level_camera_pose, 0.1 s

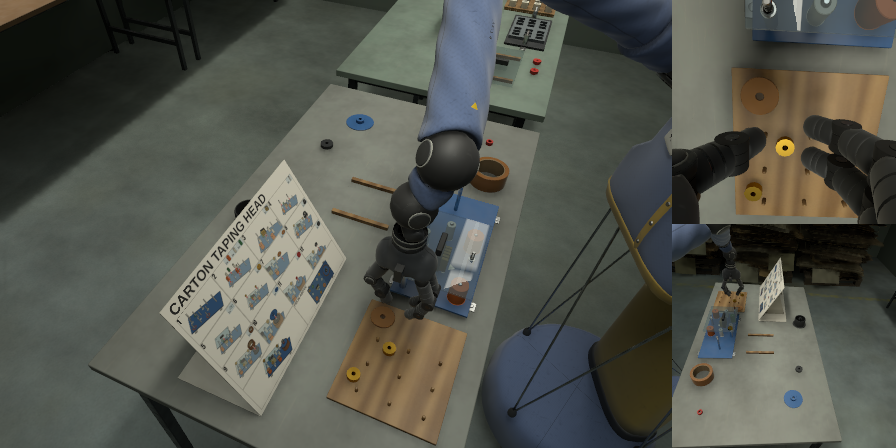R 130 781 532, 1 100 0, 91 -1 -41, 31, tips 0 -27 176, 15 26 178, -15 27 178. Base. Camera 903, 0 73 69, 100 0 0
R532695383501600500591499459031t500500500i500500500m500500500 B500500500

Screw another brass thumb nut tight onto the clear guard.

R529701374501600499599499488031i500499500
